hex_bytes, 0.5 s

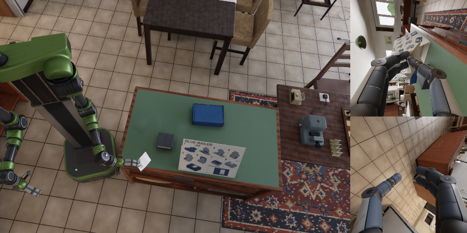R -778 1615 217, 64 69 -33, 62 -72 -31, 29, tips 0 -23 146, 12 23 147, -12 22 147. L -169 1601 397, 99 15 -5, -15 99 2, 0, tips 0 5 144, 12 -6 145, -12 -5 146. Base. Camera 1797, 5 90 43, 100 -5 0

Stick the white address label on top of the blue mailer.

800800800800800800C59800800800800800800800800800A937D23F3712C4B83FFFF80080B81080080F8008008167FC800800800
